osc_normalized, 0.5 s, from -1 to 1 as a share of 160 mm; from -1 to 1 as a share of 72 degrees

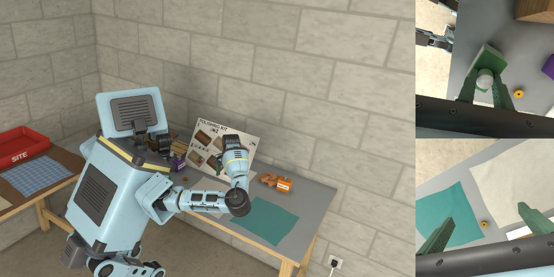R 411 -329 193, 0 0 -100, 1 100 0, 110. L 304 27 85, 1 -1 -100, 97 25 0, 26. Base. Camera -645 -1161 1137, 64 60 -48, 70 -71 6

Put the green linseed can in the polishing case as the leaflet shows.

[0.000, 0.000, 0.000, 0.000, 0.000, 0.000, -1.00, 0.054, 0.035, 0.111, 0.000, 0.000, 0.000, 0.99, 0.000, 0.000, 0.000]
